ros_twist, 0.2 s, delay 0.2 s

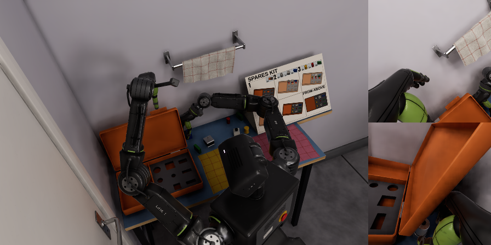R 551 -101 73, -15 38 -91, 72 68 16, 29, tips 15 16 125, 15 77 125, 6 43 75, -10 40 66, -21 39 60. L 481 15 470, 28 -19 -94, -77 54 -34, 96, tips 15 12 123, 21 -106 124, 4 -106 125, -13 -107 122, -28 -104 102. Base. Camera -311 444 1152, 60 -40 -69, -67 -73 -15

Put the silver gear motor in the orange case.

right_twist: {linear: {x: -0.006, y: 0.016, z: -0.053}, angular: {x: 0.00, y: 0.00, z: 0.00}}
right_gripper: {position: 0.029}
right_thumb: {thumb_x: 0.000, thumb_y: 0.000, thumb_z: 0.000}
right_index: {index_x: 0.000, index_y: 0.000, index_z: 0.000}
right_middle: {middle_x: 0.000, middle_y: 0.000, middle_z: 0.000}
right_ring: {ring_x: 0.000, ring_y: 0.000, ring_z: 0.000}
right_little: {little_x: 0.000, little_y: 0.000, little_z: 0.000}
left_twist: {linear: {x: -0.002, y: -0.001, z: 0.001}, angular: {x: 0.00, y: 0.00, z: 0.00}}
left_gripper: {position: 0.096}
left_thumb: {thumb_x: 0.000, thumb_y: 0.000, thumb_z: 0.000}
left_index: {index_x: 0.000, index_y: 0.000, index_z: 0.000}
left_middle: {middle_x: 0.000, middle_y: 0.000, middle_z: 0.000}
left_ring: {ring_x: 0.000, ring_y: 0.000, ring_z: 0.000}
left_little: {little_x: 0.000, little_y: 0.000, little_z: 0.000}
cmd_vel: {linear: {x: 0.000, y: 0.000}, angular: {z: 0.00}}
